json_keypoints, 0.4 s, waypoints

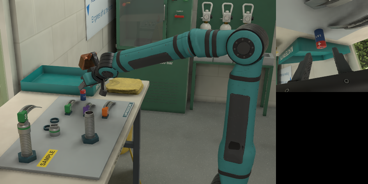R 713 -204 88, 64 -43 -63, 56 83 1, 46. Camera 95 1266 701, 23 -90 -38, -97 -25 1
{"arm": {"points": [635.8, -151.8, 163.8, 694.6, -231.0, 87.9, 731.7, -176.2, 88.3]}}

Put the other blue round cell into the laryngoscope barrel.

{"arm": {"points": [658.3, -166.5, 135.8, 717.1, -245.7, 59.9, 754.2, -190.9, 60.3]}}
